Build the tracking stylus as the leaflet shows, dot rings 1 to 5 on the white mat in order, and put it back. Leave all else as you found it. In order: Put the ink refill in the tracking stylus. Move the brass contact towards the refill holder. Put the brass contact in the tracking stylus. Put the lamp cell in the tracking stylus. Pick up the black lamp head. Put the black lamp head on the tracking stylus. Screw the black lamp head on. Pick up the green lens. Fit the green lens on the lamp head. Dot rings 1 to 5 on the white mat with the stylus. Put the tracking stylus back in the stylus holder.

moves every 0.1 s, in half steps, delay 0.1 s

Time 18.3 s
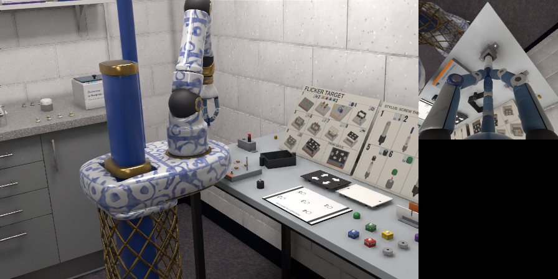C516 R496625763500600500570500572008t500488646i510506646m489506646e493509701

hold
hold
hold
R500500500t500509495i489494494m512492493
Rt500503498i496498498m504497498
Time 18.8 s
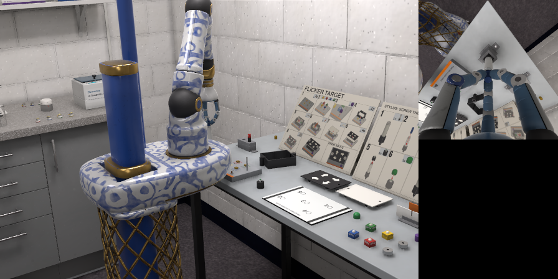C516 R496627763500600500570500572008t500488646i510506646m489506646e493509703

Rt500499500i501500500m499500500
R500498500t500499500i501501500m499501500
Rt500499500i501501500m499501500
Rt500498500i502501500m498501500
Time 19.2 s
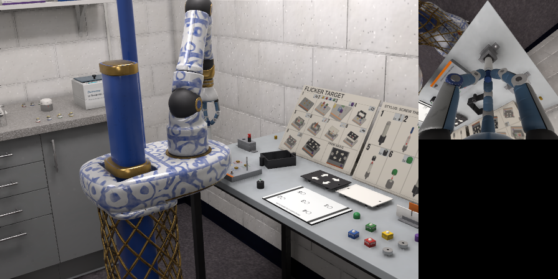C516 R496626763500600500570500572013t500485646i512507647m488507647e493509703

Rt500494500i505503500m495503500
Rt500494500i506503500m494504500
Ri505503500m495503500
Rt500498500
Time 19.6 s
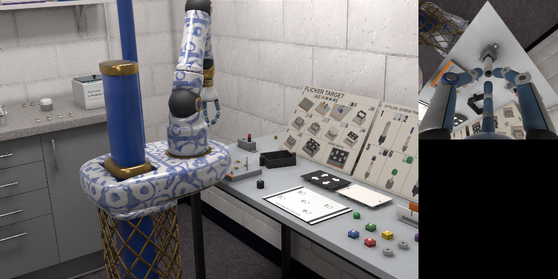C516 R496626763500600500570500572024t500480646i517510646m483510647e493509703

hold
hold
R503498501500502500500t500501500i499499500m502499500
R514490510502502499500i499500500m501500500
R530484518506504498500
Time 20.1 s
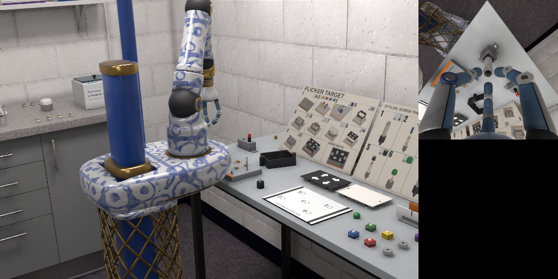C516 R497626764500600500570500571026t500479646i518510647m482511647e493509703

R556486535518510496500
R576494548531514492500
R585500556541518489500
R587502555544520488500t500499500
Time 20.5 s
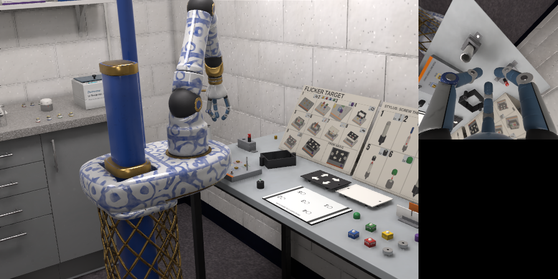C516 R509624772505599515575487565026t500480646i518511646m482511647e495509702

R588504557543522488500
R590508558539524490500
R591512560528524494500
R590514562516526498500
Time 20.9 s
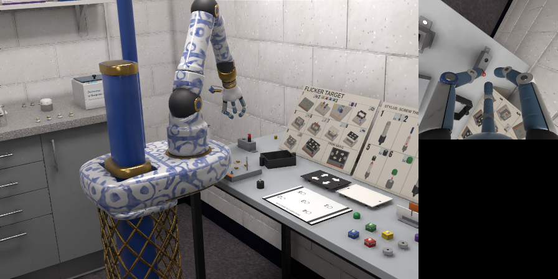C516 R528625785516590540582465545026t500479646i518511646m482511647e499511703

R592516562504526505500
R592520564495526510500e561558550
R592524562490524514500
R590528562489524515500
